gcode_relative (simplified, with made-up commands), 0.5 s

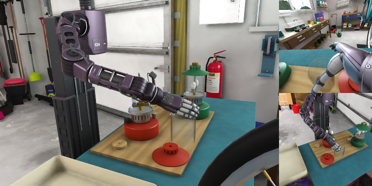R 630 -189 982, 13 76 -64, 99 -16 1, 81, tips 12 -31 90, 17 109 91, 3 110 92, -11 109 89, -25 102 74. Base. Camera 870 -968 1281, -46 84 -28, 88 47 -4

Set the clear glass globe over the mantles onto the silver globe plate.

G91 G1 X-0.3 Y15.6 Z-29.9
M100 (thumb) 0.0 0.2 0.9
M100 (index) 0.0 -0.6 1.3
M100 (middle) 0.0 -2.1 1.2
